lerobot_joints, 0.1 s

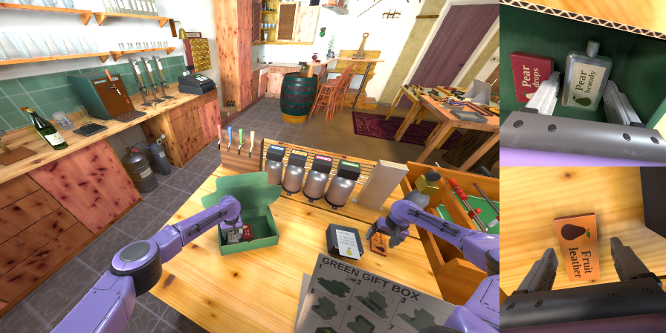R joints 73 81 71 63 -56 -67 32, 391 -663 40, 0 0 -100, 59 81 0, 79. L joints 68 -2 83 45 -78 -84 75, 558 -18 21, 0 0 -100, 0 100 0, 65. Torso joints 838. Base. Camera 134 -17 766, 77 -15 -63, -19 -98 0
{"right_j1.pos": 73.1, "right_j2.pos": 80.7, "right_j3.pos": 70.8, "right_j4.pos": 62.5, "right_j5.pos": -55.8, "right_j6.pos": -67.2, "right_j7.pos": 32.0, "right_grip.pos": 84, "left_j1.pos": 68.4, "left_j2.pos": -2.2, "left_j3.pos": 83.2, "left_j4.pos": 45.3, "left_j5.pos": -77.6, "left_j6.pos": -84.3, "left_j7.pos": 75.2, "left_grip.pos": 70, "t1.pos": 838.1, "forward.pos": 0.0, "left.pos": 0.0, "turn_left.pos": 0.0}

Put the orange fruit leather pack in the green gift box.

{"right_j1.pos": 70.2, "right_j2.pos": 77.2, "right_j3.pos": 69.4, "right_j4.pos": 58.2, "right_j5.pos": -53.0, "right_j6.pos": -63.6, "right_j7.pos": 30.1, "right_grip.pos": 84, "left_j1.pos": 68.5, "left_j2.pos": -1.9, "left_j3.pos": 83.2, "left_j4.pos": 45.6, "left_j5.pos": -77.6, "left_j6.pos": -84.3, "left_j7.pos": 75.3, "left_grip.pos": 70, "t1.pos": 838.2, "forward.pos": 0.0, "left.pos": 0.0, "turn_left.pos": 0.0}
